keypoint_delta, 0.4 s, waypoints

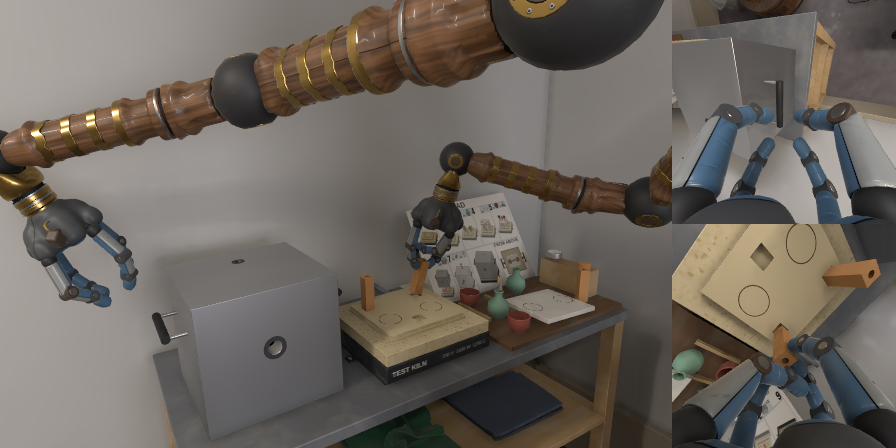R 206 417 1133, -27 96 10, -42 -22 88, 0, tips 0 28 138, 20 0 180, 0 28 179, -20 0 179. L -424 302 781, 40 89 22, -20 32 -93, 47, tips 0 34 179, 34 0 178, 0 -34 178, -34 0 178. Base. Camera 600, -1 26 97, 100 5 0

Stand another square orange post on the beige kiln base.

R505505498501500497497498505t500500501i490500495m500500500r510500495 L501499500498502497500500505i500500500m500500500r500500500 B500500500
